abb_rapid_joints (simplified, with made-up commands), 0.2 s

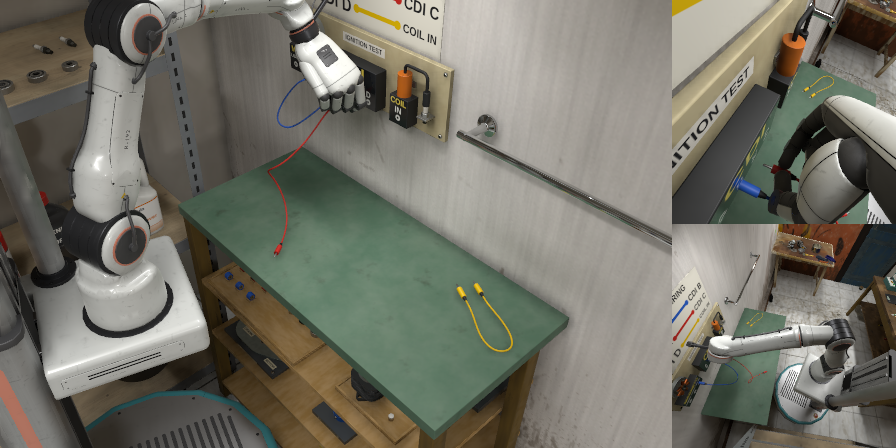R joints -32 17 89 -51 81 97, 637 250 284, 20 31 -93, 30 -92 -25, 0, tips 24 52 155, 27 77 158, 9 64 89, -14 61 80, -32 59 72. Torso joints 491. Base. Camera 67 -999 1049, 31 71 -63, 91 -41 -2
MoveAbsJ [-31.7,16.7,89.1,-51.1,80.8,97.1], v10, fine, tool0;
g_MoveTo 0.0;
Set_thumb [24.3,52.3,155.2];
Set_index [26.9,77.4,157.6];
Set_middle [9.1,64.4,89.0];
Set_ring [-14.0,60.8,79.6];
Set_little [-31.6,59.3,71.9];
Set_torso [490.6];
Set_base [0.0,0.0,0.0];

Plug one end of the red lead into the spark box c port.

MoveAbsJ [-31.5,17.9,87.4,-51.2,80.8,97.0], v50, fine, tool0;
g_MoveTo 0.5;
Set_thumb [29.2,79.8,138.8];
Set_index [31.1,52.5,141.0];
Set_middle [9.1,64.5,89.0];
Set_ring [-14.2,61.0,80.1];
Set_little [-31.2,59.3,71.7];
